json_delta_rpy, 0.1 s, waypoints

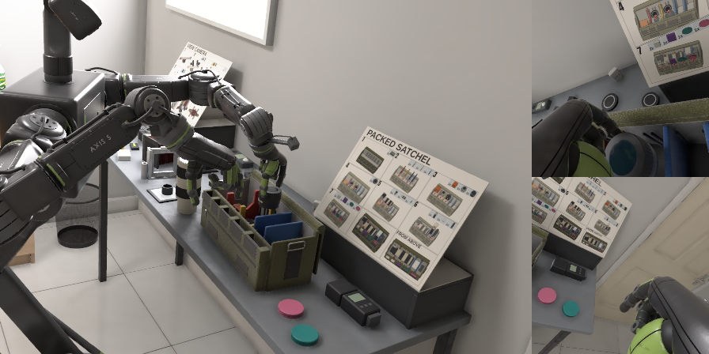R 421 -352 368, 17 3 -98, 97 17 17, 45, tips 15 6 124, 15 87 125, 6 44 74, -10 40 66, -21 39 60. L 563 60 213, -3 -5 -100, -56 -82 6, 36, tips 15 -12 124, 15 -81 126, 6 -45 62, -10 -42 56, -22 -42 51. Base. Camera 425 -1317 814, 8 92 -38, 99 -4 12

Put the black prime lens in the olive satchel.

{"right": {"position": {"x": 0.2, "y": 0.1, "z": -0.2}, "rotation": {"roll": 0.1, "pitch": 0.0, "yaw": -0.3}, "thumb": {"thumb_x": 0.0, "thumb_y": -0.4, "thumb_z": 0.0}, "middle": {"middle_x": 0.0, "middle_y": 0.1, "middle_z": -0.7}, "ring": {"ring_x": -0.1, "ring_y": 0.1, "ring_z": -0.6}, "little": {"little_x": -0.4, "little_y": -0.1, "little_z": 0.0}}, "left": {"position": {"x": -5.7, "y": 4.3, "z": -17.2}, "rotation": {"roll": 0.2, "pitch": 0.6, "yaw": 0.2}, "grip": 0.22, "thumb": {"thumb_x": 0.5, "thumb_y": -21.0, "thumb_z": -3.0}, "index": {"index_x": 1.8, "index_y": 21.2, "index_z": -3.2}, "middle": {"middle_x": 0.0, "middle_y": 0.0, "middle_z": -0.1}, "ring": {"ring_x": -0.1, "ring_y": -0.6, "ring_z": 0.0}, "little": {"little_x": 0.7, "little_y": 0.8, "little_z": 0.6}}, "base": {"forward": -0.1, "left": 0.1, "turn_left": 0.0}}
